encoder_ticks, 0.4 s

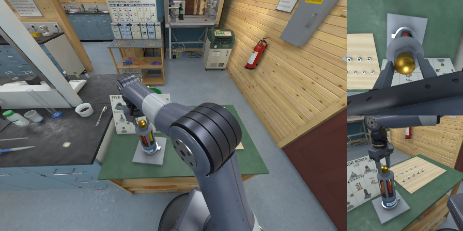R joints -73 42 55 0 83 -157, 223 527 305, 1 0 -100, -77 64 -1, 51. Torso joints 551. Base. Head 33 49. Camera 6 198 774, 56 36 -75, 54 -84 0
1218,2523,2673,2044,2997,258,51,551,0,0,2048,2421,2600

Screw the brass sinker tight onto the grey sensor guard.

1218,2525,2669,2044,3000,257,7,551,0,0,2048,2419,2600
